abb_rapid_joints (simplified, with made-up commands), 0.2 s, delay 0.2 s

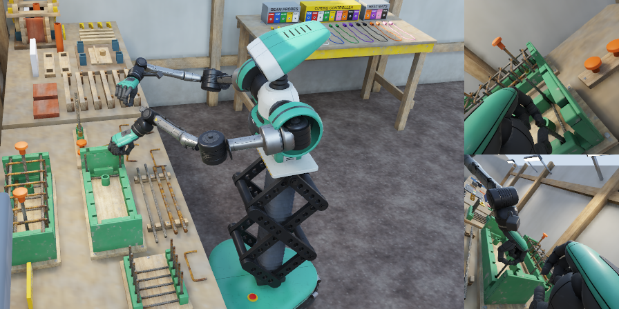R joints 49 54 -23 73 122 -72 -67, 577 -302 240, 26 51 -82, 37 73 57, 9, tips 18 30 106, 18 64 108, 6 43 74, -10 40 66, -21 39 60. L joints 83 -2 -87 61 34 -69 74, 629 -113 124, 15 -1 -99, -99 -2 -15, 0, tips 18 -36 107, 19 -53 108, 7 -45 63, -10 -41 57, -20 -38 53. Torso joints 268. Base. Camera 696 1618 1284, -25 -80 -55, -97 25 7
T_ROB_R: MoveAbsJ [48.5,53.9,-22.5,72.5,121.8,-72.0,-67.4], v10, fine, tool0;
T_ROB_R: g_MoveTo 9.3;
T_ROB_R: Set_thumb [17.6,29.5,106.3];
T_ROB_R: Set_index [17.7,64.4,107.7];
T_ROB_R: Set_middle [6.4,43.3,74.1];
T_ROB_R: Set_ring [-9.7,40.2,66.3];
T_ROB_R: Set_little [-21.1,39.3,59.8];
T_ROB_L: MoveAbsJ [83.0,-2.3,-86.8,60.8,34.1,-69.3,74.1], v10, fine, tool0;
T_ROB_L: g_MoveTo 0.0;
T_ROB_L: Set_thumb [18.1,-35.7,106.7];
T_ROB_L: Set_index [18.9,-53.1,108.3];
T_ROB_L: Set_middle [6.5,-45.0,62.9];
T_ROB_L: Set_ring [-9.5,-41.4,57.5];
T_ROB_L: Set_little [-20.0,-38.4,53.4];
Set_torso [267.6];
Set_base [0.0,0.0,0.0];

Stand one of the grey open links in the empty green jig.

T_ROB_R: MoveAbsJ [48.5,54.0,-22.5,72.6,121.8,-71.9,-67.4], v10, fine, tool0;
T_ROB_R: g_MoveTo 9.1;
T_ROB_R: Set_thumb [17.6,29.7,106.1];
T_ROB_R: Set_index [17.8,64.4,107.2];
T_ROB_R: Set_middle [6.3,43.2,74.1];
T_ROB_R: Set_ring [-9.7,40.2,66.4];
T_ROB_R: Set_little [-20.9,39.4,59.8];
T_ROB_L: MoveAbsJ [82.6,-2.2,-87.0,61.0,33.6,-69.1,74.5], v10, fine, tool0;
T_ROB_L: Set_thumb [20.6,-57.7,91.9];
T_ROB_L: Set_index [24.0,-33.3,91.4];
T_ROB_L: Set_middle [6.5,-44.2,63.4];
T_ROB_L: Set_ring [-9.7,-40.8,57.3];
T_ROB_L: Set_little [-19.7,-38.2,53.6];
Set_base [0.0,-0.1,0.0];
